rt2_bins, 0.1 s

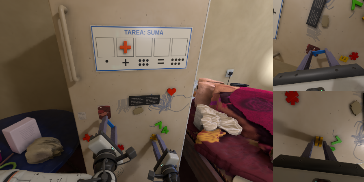R 675 -123 703, 99 12 0, 5 -40 91, 40. L 612 105 862, 99 12 -1, 5 -51 -86, 55. Base. Head -2 22. Camera 163 -2 1200, 93 -2 -37, -3 -100 0

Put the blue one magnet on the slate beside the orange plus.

0 128 128 128 128 128 128 174 127 127 151 137 128 128 150 128 128 128 128 128
